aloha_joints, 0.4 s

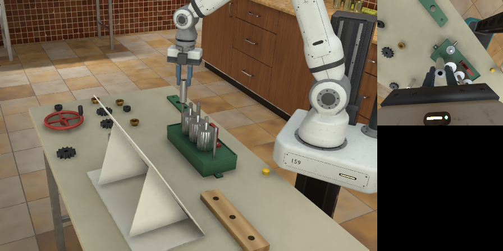R joints 83 19 109 0 52 -98, 117 -476 226, 0 0 -100, -26 96 0, 25. Torso joints 510. Base. Camera 1325 170 776, -79 -40 -47, -47 88 4
[1.451, 0.326, 1.907, 0.000, 0.906, -1.716, 0.23, 0.510, 0.000, 0.000, 0.000]

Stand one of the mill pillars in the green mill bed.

[1.451, 0.340, 1.919, 0.000, 0.879, -1.717, 0.00, 0.510, 0.000, 0.000, 0.000]
